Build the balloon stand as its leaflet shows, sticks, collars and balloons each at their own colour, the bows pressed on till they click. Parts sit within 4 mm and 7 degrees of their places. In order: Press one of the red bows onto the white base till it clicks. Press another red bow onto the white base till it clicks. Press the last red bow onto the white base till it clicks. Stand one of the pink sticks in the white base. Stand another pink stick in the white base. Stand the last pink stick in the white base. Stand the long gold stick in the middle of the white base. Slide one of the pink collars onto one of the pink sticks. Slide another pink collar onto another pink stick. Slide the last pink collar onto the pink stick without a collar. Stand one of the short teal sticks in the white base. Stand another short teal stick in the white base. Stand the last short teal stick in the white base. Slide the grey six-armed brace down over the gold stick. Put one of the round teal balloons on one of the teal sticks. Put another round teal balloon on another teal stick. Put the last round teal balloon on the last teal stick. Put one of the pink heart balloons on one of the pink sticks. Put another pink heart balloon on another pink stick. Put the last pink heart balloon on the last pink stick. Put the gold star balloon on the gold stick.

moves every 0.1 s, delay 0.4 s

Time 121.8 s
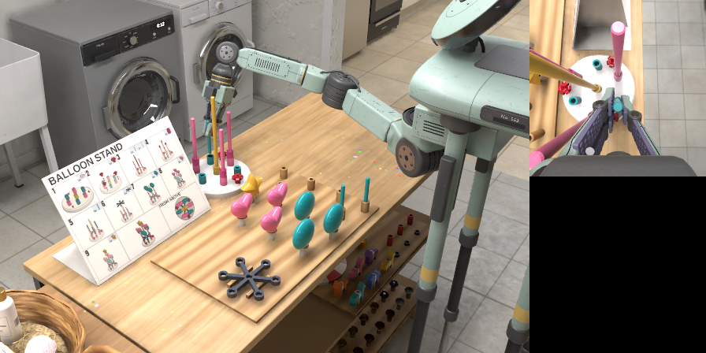C533 R454731677474591467421500561011e554698676

R500516500
R500515500
R500511500
R500506500
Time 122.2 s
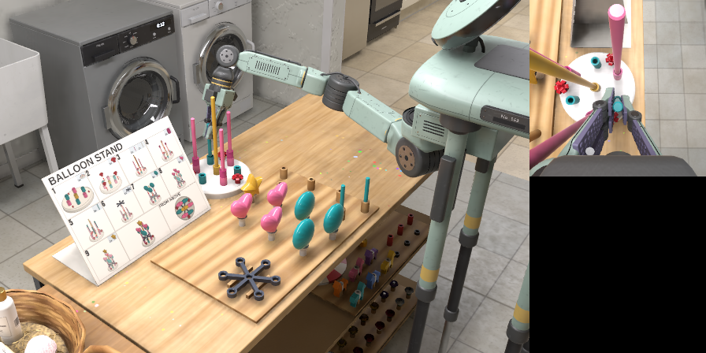C533 R454735678474591466421500561011e555701676

hold
hold
R500500500500500500517
hold
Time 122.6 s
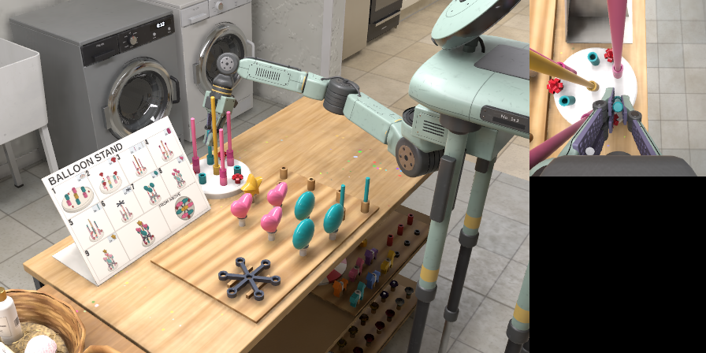C533 R454741678474591467421500561011e556703677

hold
hold
hold
hold
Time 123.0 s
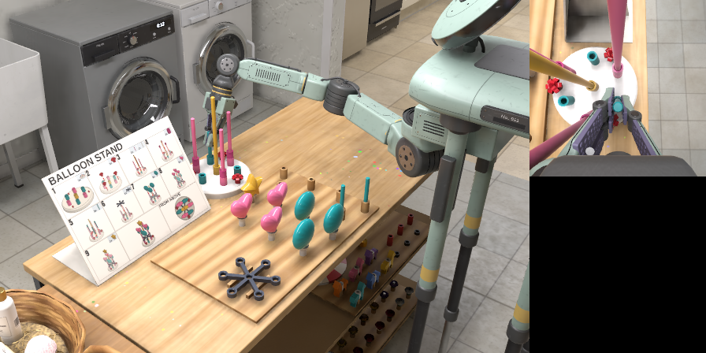C533 R454741678474591467421500561015e556703677

R500498500
R500489500
R500477500e498486497
R500464500e496477495
